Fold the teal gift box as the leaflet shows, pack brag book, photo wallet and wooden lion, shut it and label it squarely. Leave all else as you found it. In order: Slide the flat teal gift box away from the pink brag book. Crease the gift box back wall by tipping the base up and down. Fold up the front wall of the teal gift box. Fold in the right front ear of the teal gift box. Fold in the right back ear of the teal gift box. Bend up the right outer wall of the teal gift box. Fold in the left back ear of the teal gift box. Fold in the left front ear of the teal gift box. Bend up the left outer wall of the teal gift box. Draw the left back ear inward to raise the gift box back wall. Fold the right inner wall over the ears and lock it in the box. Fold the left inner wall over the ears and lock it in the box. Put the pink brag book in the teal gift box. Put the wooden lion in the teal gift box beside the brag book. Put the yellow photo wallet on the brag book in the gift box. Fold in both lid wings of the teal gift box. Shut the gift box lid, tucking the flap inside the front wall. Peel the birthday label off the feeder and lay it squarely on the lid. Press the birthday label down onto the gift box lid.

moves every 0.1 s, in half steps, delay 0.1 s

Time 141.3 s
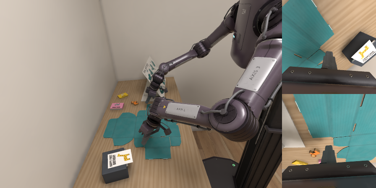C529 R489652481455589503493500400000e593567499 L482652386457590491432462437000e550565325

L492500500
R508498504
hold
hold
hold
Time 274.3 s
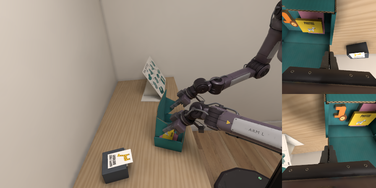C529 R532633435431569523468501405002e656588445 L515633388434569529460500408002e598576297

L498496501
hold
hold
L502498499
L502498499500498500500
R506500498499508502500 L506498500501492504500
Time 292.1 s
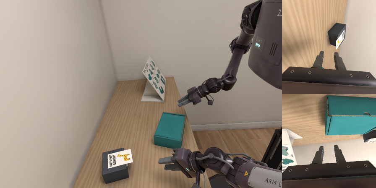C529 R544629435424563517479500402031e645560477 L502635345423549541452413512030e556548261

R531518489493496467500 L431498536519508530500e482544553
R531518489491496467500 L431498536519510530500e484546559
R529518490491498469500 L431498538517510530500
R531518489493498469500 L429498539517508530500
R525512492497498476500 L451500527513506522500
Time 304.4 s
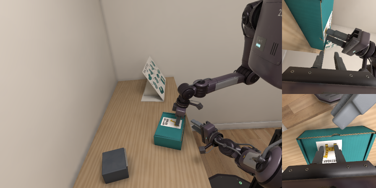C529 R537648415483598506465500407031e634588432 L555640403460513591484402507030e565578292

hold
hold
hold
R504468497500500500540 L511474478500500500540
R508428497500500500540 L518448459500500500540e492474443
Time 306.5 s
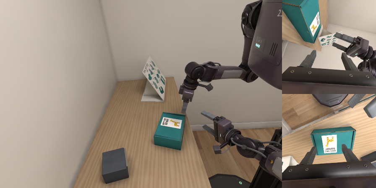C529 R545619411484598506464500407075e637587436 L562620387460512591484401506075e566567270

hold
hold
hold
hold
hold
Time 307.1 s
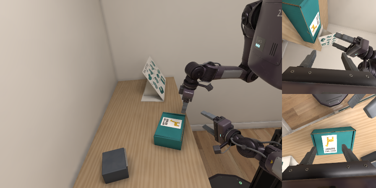C529 R545619411484598506464500407075e637587436 L562620387460512591484401506075e566567270

done
